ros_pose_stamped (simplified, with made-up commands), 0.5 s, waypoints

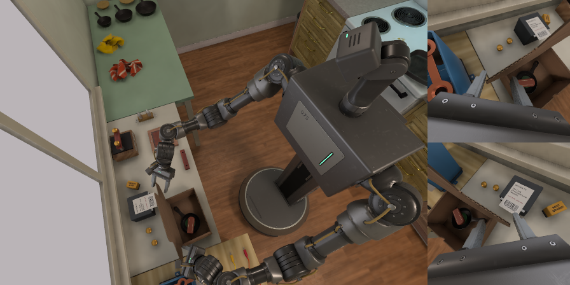R 692 -210 175, 49 42 -77, 65 -76 0, 59. L 701 112 174, 46 -44 -77, -69 -72 0, 52. Base. Camera 533 172 1220, -15 -42 -90, -90 42 -4
right_pose: {position: {x: 0.6924, y: -0.2097, z: 0.1748}, orientation: {x: -0.882, y: -0.325, z: -0.320, w: 0.120}}
right_gripper: {position: 0.0594}
left_pose: {position: {x: 0.7005, y: 0.1116, z: 0.1745}, orientation: {x: 0.873, y: -0.352, z: 0.313, w: 0.127}}
left_gripper: {position: 0.0519}
base: {forward: 0.0000, left: 0.0000, turn_left: 0.000}

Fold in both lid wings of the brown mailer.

right_pose: {position: {x: 0.6864, y: -0.2035, z: 0.1629}, orientation: {x: -0.901, y: -0.265, z: -0.329, w: 0.096}}
right_gripper: {position: 0.0377}
left_pose: {position: {x: 0.6948, y: 0.1066, z: 0.1624}, orientation: {x: 0.894, y: -0.294, z: 0.321, w: 0.107}}
left_gripper: {position: 0.0366}
